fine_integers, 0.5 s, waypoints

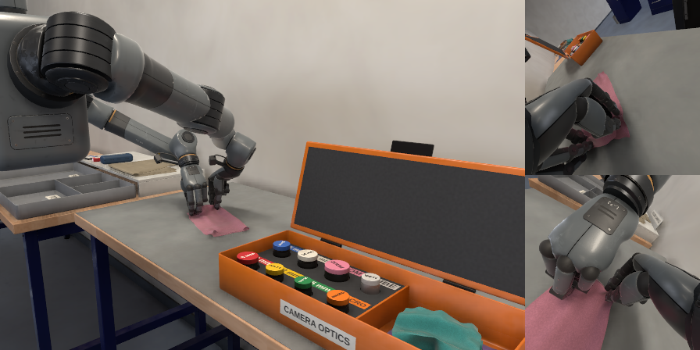R 606 151 26, -14 4 -99, 24 97 0, 0, tips 15 39 125, 24 53 126, 6 53 125, -14 43 56. L 527 161 22, 3 -3 -100, 30 96 -2, 5, tips 17 -35 123, 24 -56 125, 6 -57 124, -13 -41 61. Camera -159 -885 397, 67 71 -21, 73 -68 0
60615,15110,2592,-3556,-29771,-280,0,1515,3930,12470,2399,5303,12551,560,5314,12498,-1356,4285,5623,52654,16079,2182,4647,30739,-350,539,1689,-3494,12290,2430,-5623,12527,560,-5744,12371,-1332,-4129,6116

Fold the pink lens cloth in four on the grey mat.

60614,15091,2567,-3560,-29767,-282,48,1931,6086,11696,2295,4060,12058,560,4347,11980,-1339,4226,5671,52884,16745,2250,4650,30746,-207,2833,1717,-2384,12379,2543,-6901,12479,560,-6887,12403,-1311,-4010,6673
